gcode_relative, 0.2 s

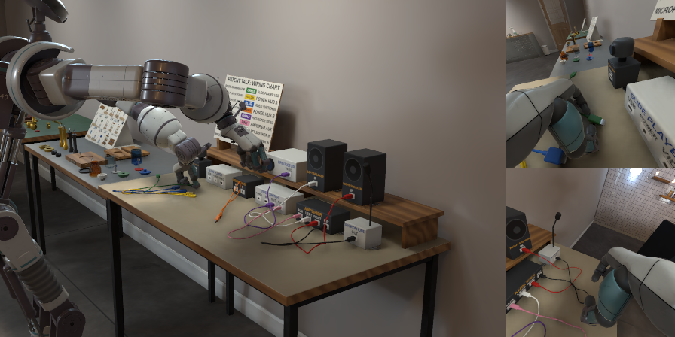R 578 -513 1036, 25 0 -97, -1 -100 0, 20, tips 24 30 133, 25 86 135, 9 54 93. L 719 149 799, 36 5 -93, 13 -99 0, 14, tips 25 -34 133, 26 -83 135, 9 -54 93. Base. Camera -581 -2102 1571, 57 78 -26, 81 -59 0

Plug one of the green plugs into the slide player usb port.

T1 G91 G1 X0.0 Y0.0 Z0.0 A0.0 B0.0 C0.0 S20.1
T2 G91 G1 X0.8 Y0.3 Z8.8 A-0.3 B-0.2 C-3.7 S15.9
T2 M100 (thumb) -1.1 0.8 0.2
